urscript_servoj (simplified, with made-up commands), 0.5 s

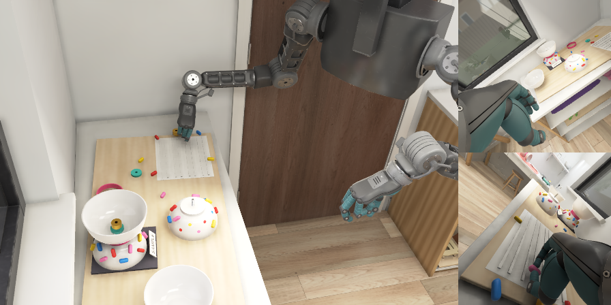R joints -21 15 45 97 62 -77 -86, 304 -535 26, 12 -11 -99, 78 63 2, 1, tips 17 34 106, 19 56 108, 7 43 66, -10 41 58. L joints 32 51 -22 115 66 -79 -2, 518 242 313, 0 0 -100, -77 64 0, 40, tips 15 -19 125, 23 -74 125, 6 -74 125, -10 -40 66. Torso joints 458. Base. Camera 1408 492 1183, -62 -46 -63, -62 78 4
right: servoj([-0.3731, 0.2642, 0.7827, 1.6980, 1.0827, -1.3439, -1.4945])
right: rq_move(254)
right: set_thumb([0.017, 0.034, 0.106])
right: set_index([0.019, 0.056, 0.108])
right: set_middle([0.007, 0.043, 0.066])
right: set_ring([-0.010, 0.041, 0.058])
left: servoj([0.5549, 0.8961, -0.3909, 2.0110, 1.1598, -1.3787, -0.0400])
left: rq_move(148)
left: set_thumb([0.015, -0.019, 0.125])
left: set_index([0.023, -0.074, 0.125])
left: set_middle([0.006, -0.074, 0.125])
left: set_ring([-0.010, -0.040, 0.066])
set_torso([0.458])
set_base([0.000, 0.000, 0.0000])

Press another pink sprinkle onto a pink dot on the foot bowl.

right: servoj([-0.1955, 0.3205, 0.7759, 1.6957, 0.9155, -1.3407, -1.1150])
right: rq_move(255)
right: set_thumb([0.017, 0.035, 0.106])
right: set_index([0.019, 0.054, 0.107])
right: set_middle([0.007, 0.044, 0.069])
right: set_ring([-0.010, 0.041, 0.060])
left: servoj([0.5528, 0.8968, -0.3907, 2.0123, 1.1595, -1.3776, -0.0395])
left: rq_move(149)
left: set_thumb([0.015, -0.019, 0.124])
left: set_middle([0.006, -0.075, 0.125])
set_base([0.000, 0.000, -0.0001])
